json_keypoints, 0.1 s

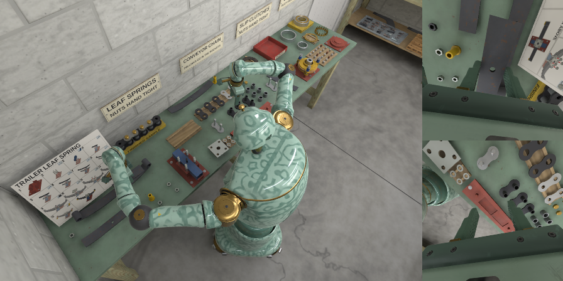R 379 -327 242, 0 0 -100, 78 -62 0, 56. L 601 309 137, -1 0 -100, 97 -24 -1, 45. Base. Camera -5 502 1268, 29 -44 -85, -84 -54 0
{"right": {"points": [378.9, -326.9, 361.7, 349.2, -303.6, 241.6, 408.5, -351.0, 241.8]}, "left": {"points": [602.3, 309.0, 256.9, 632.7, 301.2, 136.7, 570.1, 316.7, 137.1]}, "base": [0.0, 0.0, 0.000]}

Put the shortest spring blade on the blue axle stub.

{"right": {"points": [378.3, -326.9, 361.7, 348.7, -303.7, 241.6, 407.9, -351.1, 241.8]}, "left": {"points": [601.3, 309.6, 258.4, 627.0, 303.0, 138.2, 574.1, 316.1, 138.5]}, "base": [8.2, -24.1, -0.103]}
